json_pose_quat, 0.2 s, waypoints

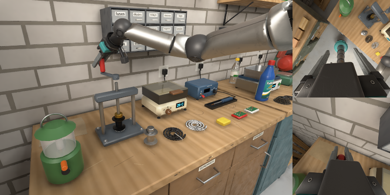R 659 -423 308, 70 -32 -64, -42 -91 0, 22. L 400 -39 524, 0 0 -100, 0 -100 0, 80. Camera 265 253 461, 23 -89 -39, -97 -24 0
{"right": {"position": [0.659, -0.423, 0.308], "rotation": [0.091, 0.885, -0.195, 0.413], "gripper": 0.022}, "left": {"position": [0.400, -0.039, 0.524], "rotation": [0.002, 1.000, 0.001, -0.001], "gripper": 0.080}}

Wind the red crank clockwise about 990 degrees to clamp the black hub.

{"right": {"position": [0.636, -0.464, 0.308], "rotation": [0.117, 0.875, -0.243, 0.402], "gripper": 0.010}, "left": {"position": [0.402, -0.039, 0.523], "rotation": [0.000, 1.000, 0.001, -0.001]}}
